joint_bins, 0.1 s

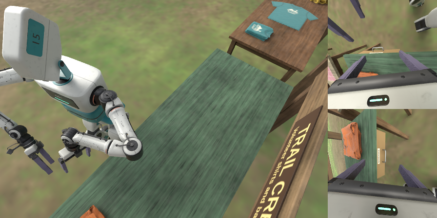R joints 114 25 -137 116 43 -13 -25, 457 21 907, 30 61 -73, -32 -66 -68, 128. L joints 96 58 -92 139 78 -82 -22, 373 176 961, 30 -9 -95, -92 25 -31, 126. Torso joints 364. Base. Camera 396 701 1965, -47 -19 -86, -41 91 2

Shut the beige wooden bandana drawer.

128 128 128 128 128 128 128 254 128 128 128 128 128 128 128 251 128 128 128 128
